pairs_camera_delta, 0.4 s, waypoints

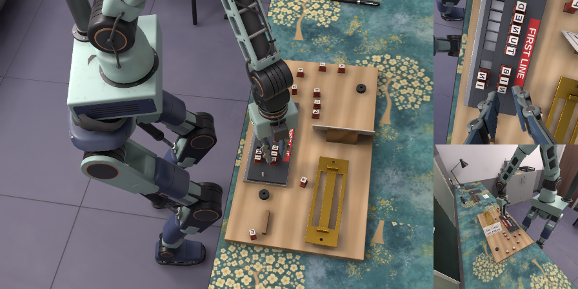R 141 19 1378, 12 53 84, 95 -30 6, 24. Camera 1270, -11 -53 -84

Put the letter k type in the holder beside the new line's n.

position x=+58 y=+39 z=-23 rotation rx=-4.2 ry=-20.7 rz=-32.8
